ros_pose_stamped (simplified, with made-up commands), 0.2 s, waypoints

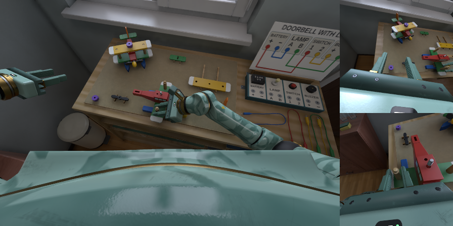R 357 54 888, 14 81 -57, 99 -17 0, 26. L 420 396 1041, 75 -34 -57, -42 -91 1, 50. Base. Camera 104 0 1419, 41 0 -91, 0 -100 0
right_pose: {position: {x: 0.3570, y: 0.0543, z: 0.8881}, orientation: {x: -0.677, y: -0.572, z: -0.356, w: 0.297}}
right_gripper: {position: 0.0260}
left_pose: {position: {x: 0.4203, y: 0.3956, z: 1.0409}, orientation: {x: 0.866, y: -0.187, z: 0.453, w: 0.101}}
left_gripper: {position: 0.0496}
base: {forward: 0.0000, left: 0.0000, turn_left: 0.000}

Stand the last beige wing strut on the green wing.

right_pose: {position: {x: 0.3573, y: 0.0538, z: 0.8872}, orientation: {x: -0.682, y: -0.568, z: -0.352, w: 0.297}}
right_gripper: {position: 0.0312}
left_pose: {position: {x: 0.4201, y: 0.3947, z: 1.0405}, orientation: {x: 0.866, y: -0.188, z: 0.452, w: 0.102}}
base: {forward: 0.0000, left: 0.0000, turn_left: 0.001}
